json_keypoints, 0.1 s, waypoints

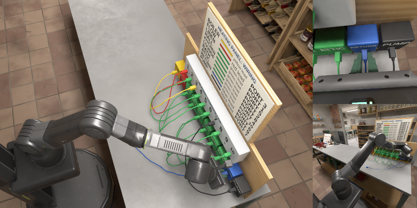R 740 -405 94, 61 -1 -79, -1 -100 0, 13. Base. Camera 377 -622 1178, 18 49 -85, 94 -35 0
{"arm": {"points": [666.6, -404.7, 188.8, 740.1, -389.0, 93.9, 739.6, -421.8, 93.7]}, "base": [0.0, 0.0, 0.000]}

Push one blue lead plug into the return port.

{"arm": {"points": [667.9, -405.0, 186.2, 741.9, -383.0, 91.5, 741.1, -428.7, 91.3]}}
